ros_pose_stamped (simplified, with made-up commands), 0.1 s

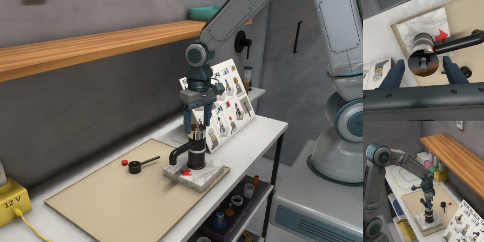R 455 100 984, 0 0 -100, 26 97 0, 69. Base. Camera 38 789 1378, 52 -74 -43, -82 -57 0
pose: {position: {x: 0.4552, y: 0.0997, z: 0.9837}, orientation: {x: 0.130, y: 0.991, z: -0.001, w: 0.001}}
gripper: {position: 0.0685}
base: {forward: 0.0000, left: 0.0000, turn_left: 0.000}

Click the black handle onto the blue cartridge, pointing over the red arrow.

pose: {position: {x: 0.4616, y: 0.1039, z: 1.0186}, orientation: {x: 0.091, y: 0.996, z: -0.001, w: 0.001}}
gripper: {position: 0.0355}
